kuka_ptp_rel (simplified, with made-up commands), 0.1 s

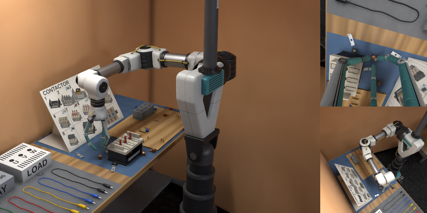R joints 88 0 -93 87 -95 87 -83, 403 185 880, 0 0 -100, 99 -17 0, 24, tips 0 -19 200, 16 9 200, -16 9 200. Torso joints 336. Base. Camera -804 1457 1886, 52 -74 -42, -81 -58 2

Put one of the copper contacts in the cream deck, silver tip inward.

PTP_REL {A1 -0.39, A2 0.05, A3 -0.30, A4 -0.04, A5 -0.34, A6 -0.34, A7 0.19}
GRIP(24.9)
